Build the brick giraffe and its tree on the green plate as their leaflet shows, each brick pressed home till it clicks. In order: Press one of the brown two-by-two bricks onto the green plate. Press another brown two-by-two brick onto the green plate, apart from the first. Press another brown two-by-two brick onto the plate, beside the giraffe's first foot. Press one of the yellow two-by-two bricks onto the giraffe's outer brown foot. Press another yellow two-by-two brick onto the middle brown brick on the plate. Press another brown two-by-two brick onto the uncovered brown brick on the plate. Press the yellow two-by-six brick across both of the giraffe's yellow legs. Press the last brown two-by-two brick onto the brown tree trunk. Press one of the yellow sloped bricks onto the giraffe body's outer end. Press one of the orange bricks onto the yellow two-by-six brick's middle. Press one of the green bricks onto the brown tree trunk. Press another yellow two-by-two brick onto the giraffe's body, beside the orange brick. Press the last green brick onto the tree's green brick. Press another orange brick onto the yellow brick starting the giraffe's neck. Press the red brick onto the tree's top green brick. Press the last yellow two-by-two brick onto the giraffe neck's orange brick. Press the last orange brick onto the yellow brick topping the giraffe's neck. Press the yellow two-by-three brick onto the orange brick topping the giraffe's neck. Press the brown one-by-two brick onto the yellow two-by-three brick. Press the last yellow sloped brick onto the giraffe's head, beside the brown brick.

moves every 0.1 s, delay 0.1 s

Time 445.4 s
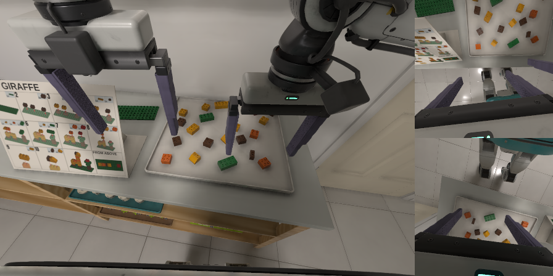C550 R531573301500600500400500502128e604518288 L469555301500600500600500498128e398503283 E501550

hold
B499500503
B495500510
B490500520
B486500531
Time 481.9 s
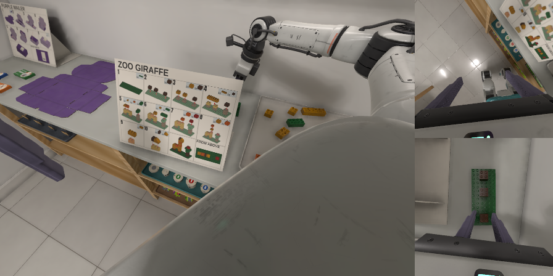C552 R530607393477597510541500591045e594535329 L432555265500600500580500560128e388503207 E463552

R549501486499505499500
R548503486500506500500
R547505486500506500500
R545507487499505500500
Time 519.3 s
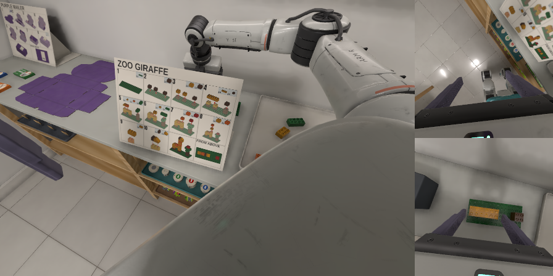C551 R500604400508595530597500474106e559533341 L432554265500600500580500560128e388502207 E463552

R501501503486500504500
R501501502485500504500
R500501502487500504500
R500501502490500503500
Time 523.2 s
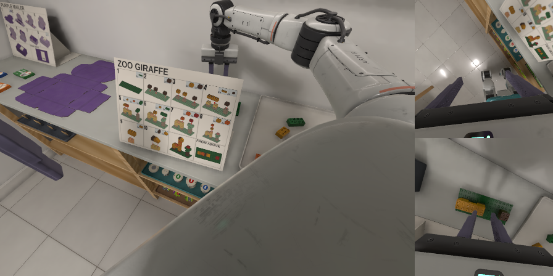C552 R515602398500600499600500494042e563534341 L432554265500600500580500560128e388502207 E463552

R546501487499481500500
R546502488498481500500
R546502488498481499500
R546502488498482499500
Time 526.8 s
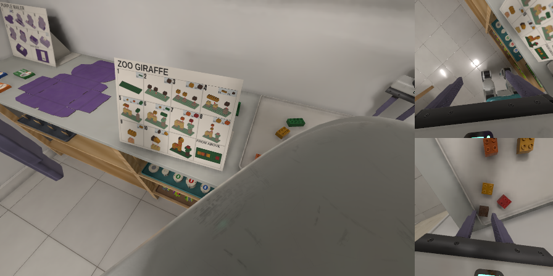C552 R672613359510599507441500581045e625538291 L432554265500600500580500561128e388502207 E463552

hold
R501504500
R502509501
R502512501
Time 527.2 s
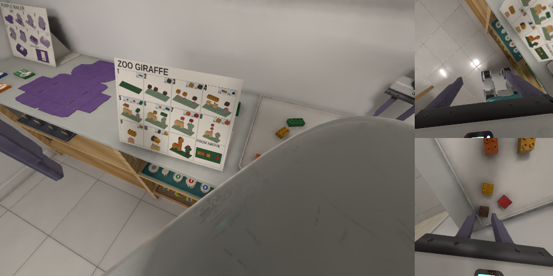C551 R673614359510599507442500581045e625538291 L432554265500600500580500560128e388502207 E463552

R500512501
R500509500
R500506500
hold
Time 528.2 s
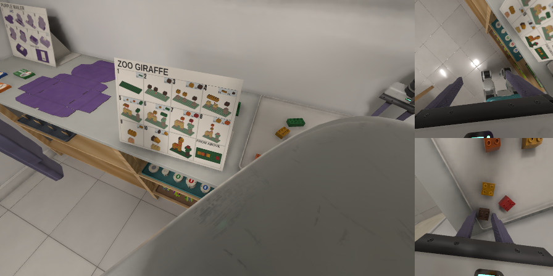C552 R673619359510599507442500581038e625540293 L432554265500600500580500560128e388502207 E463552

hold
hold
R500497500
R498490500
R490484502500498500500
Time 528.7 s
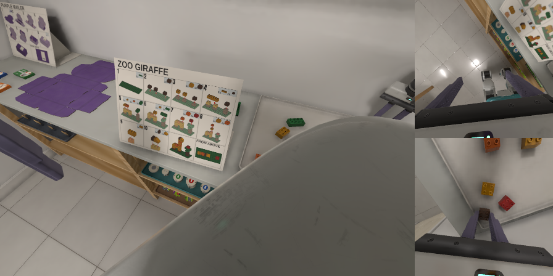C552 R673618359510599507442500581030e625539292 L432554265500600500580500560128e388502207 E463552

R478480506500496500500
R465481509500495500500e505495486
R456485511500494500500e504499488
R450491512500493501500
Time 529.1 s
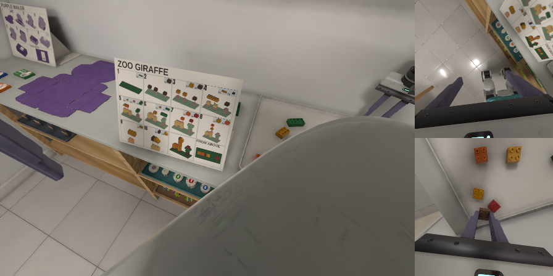C551 R661610362511599508437500577030e627537287 L432554265500600500580500560128e388502207 E463552

R448495513499493501500
R448496513500493501500
R448497513500493501500
R448498513500493501500e496501511
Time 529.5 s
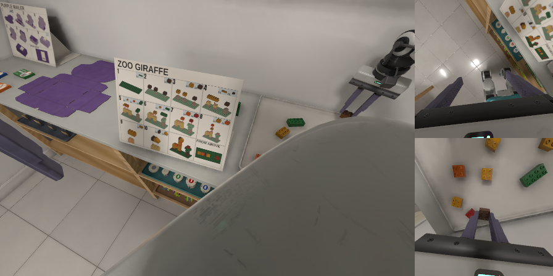C552 R639608367510599509429500570030e627535286 L432554265500600500580500560128e388502207 E463552

R447498513499492501500e495503515
R447498514500492501500
R448498513500493501500
R448497513500493501500
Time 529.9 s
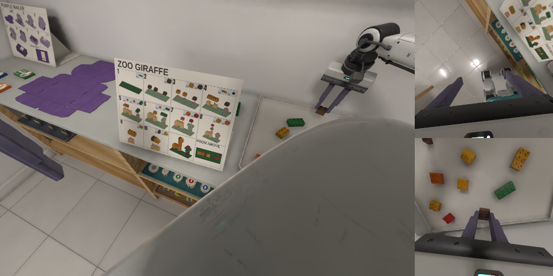C552 R616607373508599510421500562030e625536292 L432554265500600500580500561128e388502207 E463552

R448497513500493500500
R448498513500493500500
R448498513500492500500
R448498513500492501500
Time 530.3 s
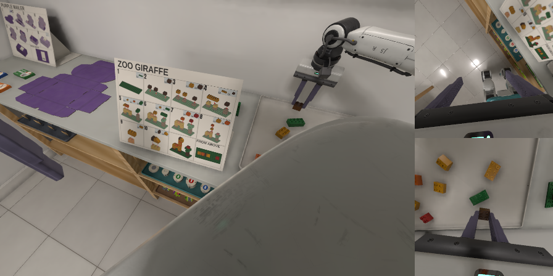C552 R593606379507599510415501553030e620535302 L432554265500600500580500561128e388502207 E463552

R448498513500493501500
R448498513500493501500
R448497513500493500500
R449497513500493500500
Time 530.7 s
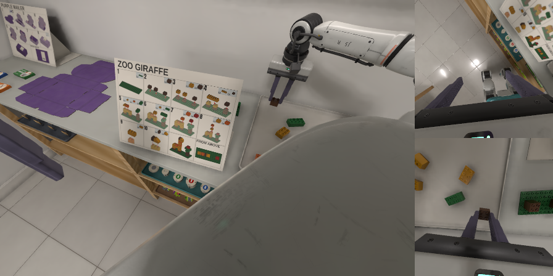C552 R570605384505599511410500543030e612535314 L432554265500600500580500560128e388502207 E463552

R448498513501492500500
R449499513501492501500e469497526 Le500500500
R450500512500493501500
R455501512500494500500
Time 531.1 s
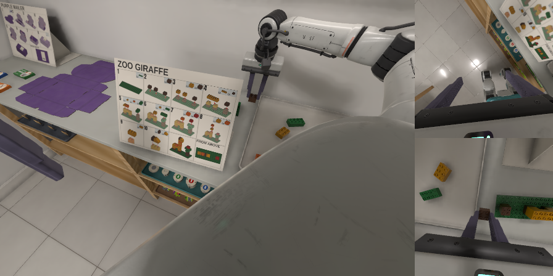C552 R548604390504599511406500533030e599535326 L432554265500600500580500560128e388502207 E463552

R462504509501495500500
R473506507501496501500
R484508504
R493507502500499500500
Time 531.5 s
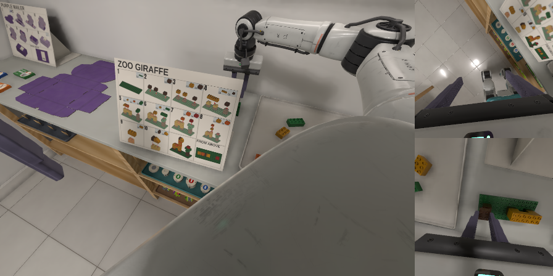C551 R533606393503599512404500526030e586535334 L432554265500600500580500560128e388502207 E463552

R497503501
hold
R500500500
hold
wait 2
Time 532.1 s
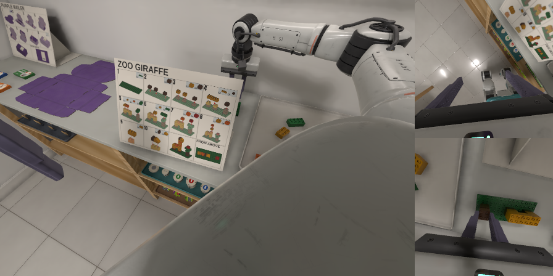C551 R532608394503599512403500526030e584535335 L432554265500600500580500560128e388502207 E463552

hold
R500501501
R500502502500499500500
R500503501
R500505500
R500507500
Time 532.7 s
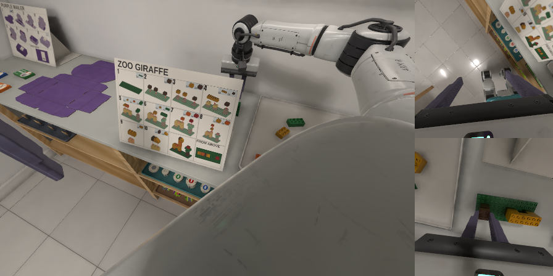C552 R532609394503599512403500525030e584536335 L432554265500600500580500560128e388502207 E463552

R500508500
R501512500
R501514500
R501513500
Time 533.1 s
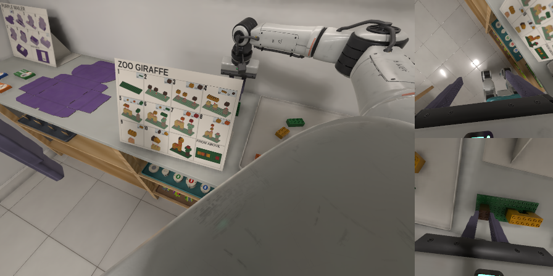C551 R532610395503599512403500525030e584536335 L432554265500600500580500560128e388502207 E463552

hold
hold
R500508500
R500504500499500499512
R500503500
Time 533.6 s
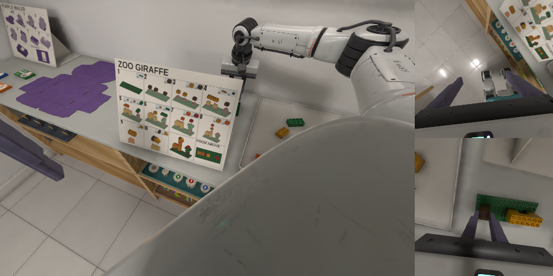C551 R532610395503599512403500525030e584536335 L432554265500600500580500560128e388502207 E463552

hold
R500502500500500500500
R500502500
hold
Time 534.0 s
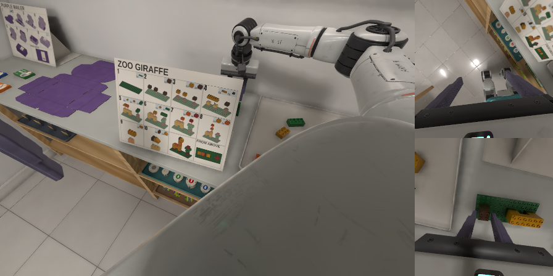C552 R532610394503599512403500525042e584536335 L432554265500600500580500560128e388502207 E463552

R500498499
R501492499
R503486498499501500500
R513481489498504501500
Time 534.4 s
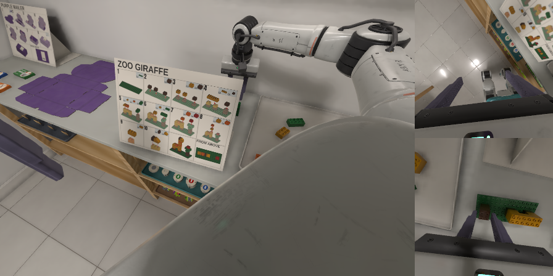C552 R532608394503599512403500525042e585536334 L432554265500600500580500560128e388502207 E463552

R523481479497508501500
R531488469495510502500
R535498462494512502500
R537503458493513502500
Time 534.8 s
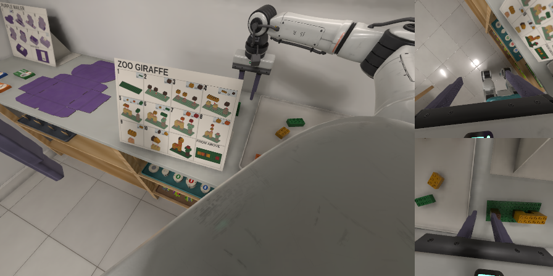C551 R543602384502600507407499537042e594534329 L432554265500600500580500560128e388502207 E463552

R535506456493513503503
R532507454493513503500
R529506452494513503500
R526506451494513504500e531501460
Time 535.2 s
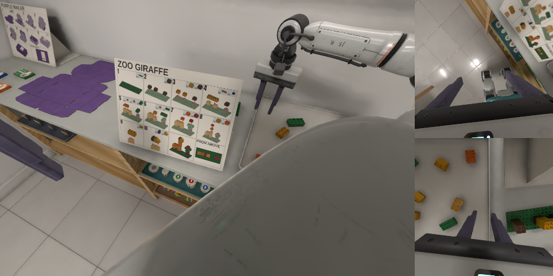C552 R559604362498600497417500556045e614534311 L432554265500600500580500560128e388502207 E463552

R524506450494514504500e528504456 Le500501500
R522506449494514504500e525504453
R519506448494513505500e521502451
R517507448494512505500e518501448
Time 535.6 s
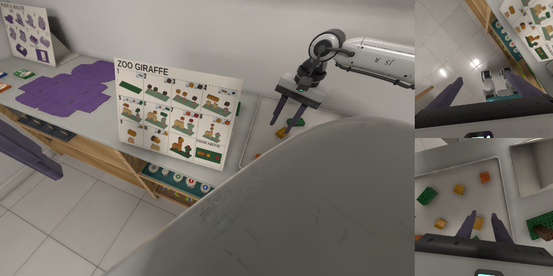C552 R567606343491599492429499570045e623535296 L432554265500600500580500560128e388502207 E463552

R513507449495512505500e514501446
R510509455496511504500e509499451
R506510464496509504500e504500462
R504511477497505503500
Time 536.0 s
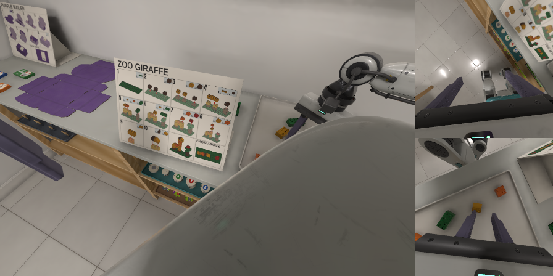C551 R573610322482598488442499582045e630536273 L432554265500600500580500560128e388502207 E463552

R502511488498503501500
R501509495
R501506498
R500503500
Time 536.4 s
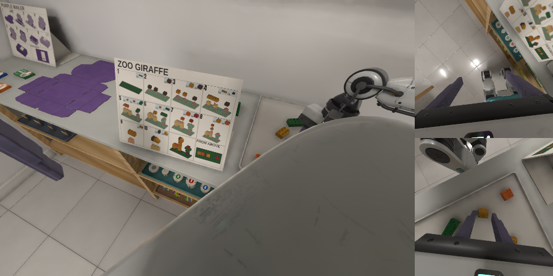C552 R574614317480597487446500584045e630536266 L432554265500600500580500560128e388502207 E463552

hold
hold
hold
R500504500
R500509500500499500500
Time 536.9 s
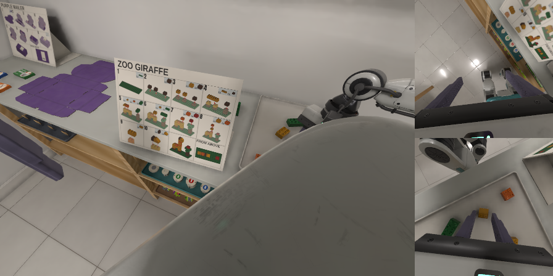C552 R574614317480597487446500584045e630535266 L432554265500600500580500560128e388502207 E463552

R500512499
R500512500
R500510500
R500506500
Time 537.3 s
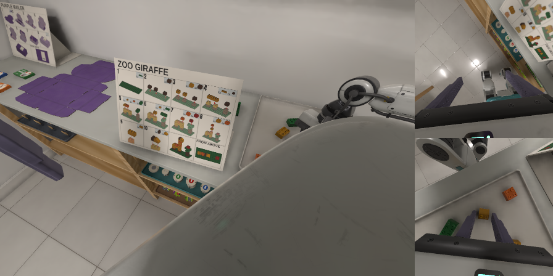C552 R574619317480597486445501583045e630535267 L432554265500600500580500560128e388502207 E463552

hold
hold
R500500501501500500475
hold
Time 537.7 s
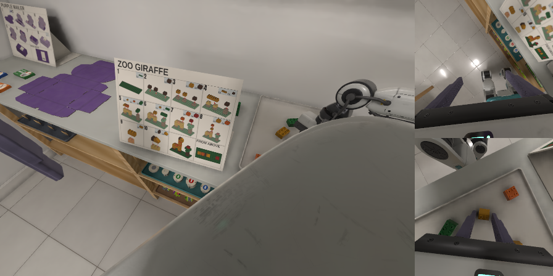C551 R574621317480597486445501583045e630535268 L432554265500600500580500560128e388502207 E463552

R500500500500500500500
hold
R499499500
R498494502e500504500
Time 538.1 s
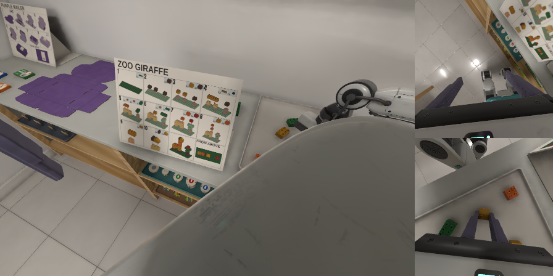C552 R574621317480597487445500583030e630535268 L432554265500600500580500560128e388502207 E463552

R497489506500501500500
R492484516500504500500
R485481527500507500500
R480481536500508500500
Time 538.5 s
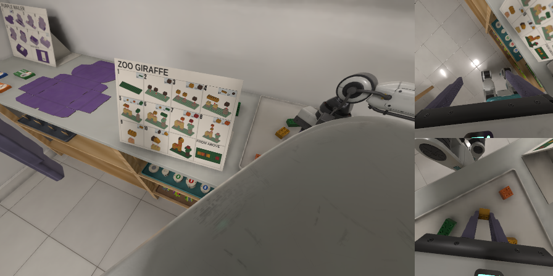C551 R572616320480597488447500585030e630536270 L432554265500600500580500560128e388503207 E463552

R476483541500509500500e491503544
R473485543500510501500e487504546
R472486543500511501500e484501545
R470488543501511500500
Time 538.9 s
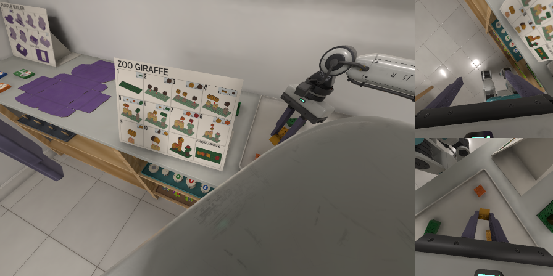C552 R562608337478597490459501591030e626537289 L432554265500600500580500561128e388502207 E463552

R469489542501511500500
R468490541501510500500
R467491541501510500500
R466493540501511500500
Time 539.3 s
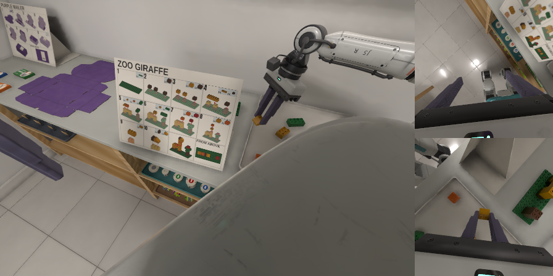C552 R548603356477597493474501597030e617535307 L432554265500600500580500560128e388502207 E463552

R465493539501511500500
R464494538501511500500
R463495537501511500500e465493529 Le500500501
R462496536501511501500
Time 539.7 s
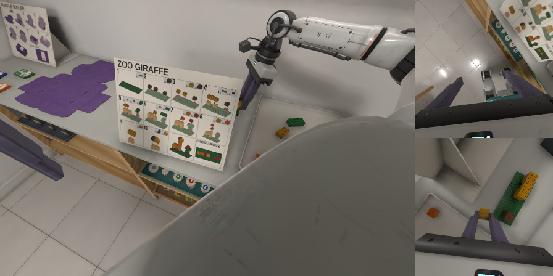C551 R533600373477597496491501600030e603534323 L432554265500600500580500560128e388502207 E463552

R461496536502511501500
R460498535501510500500
R459499534501510500500
R459502531501511500500
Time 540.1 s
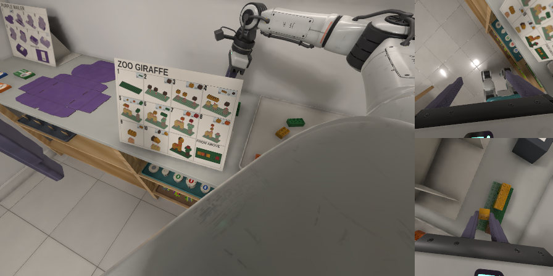C551 R515599388476597500507501600030e584532335 L432554265500600500580500560128e388503207 E463552

R462505529502510500500
R467507524502508500500
R474508519501507500500
R484509512501505500500
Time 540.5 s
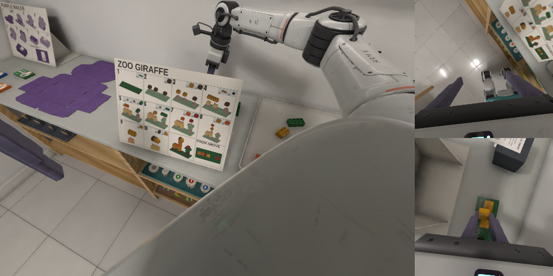C552 R498600400476597504521501598030e564533341 L432554265500600500580500560128e388503207 E463552

R492510507
R497506503
hold
hold
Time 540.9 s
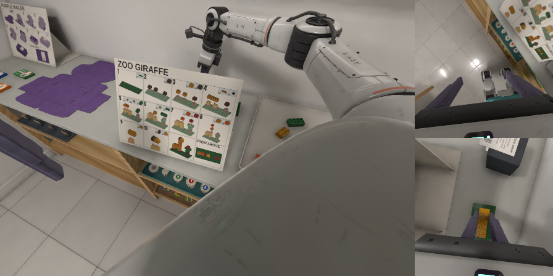C552 R493604404477597506525500597030e556535341 L432554265500600500580500560128e388503207 E463552

R501500500
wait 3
R501501500
R502503500
R501504500
